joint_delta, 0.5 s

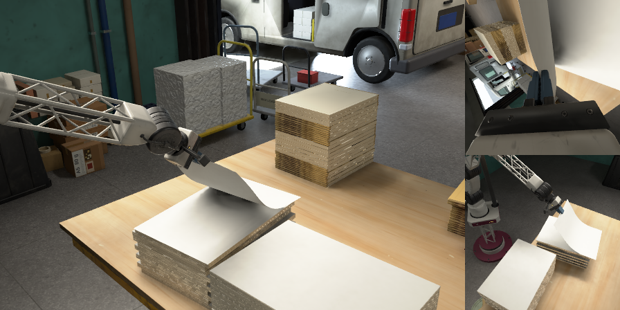R joints -41 20 4 92 24 21 -121, 765 685 1177, 44 57 -69, -42 -55 -72, 2. Camera 920 -603 1765, -4 91 -41, 100 3 -3

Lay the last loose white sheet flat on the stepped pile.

R510438591576690425295498
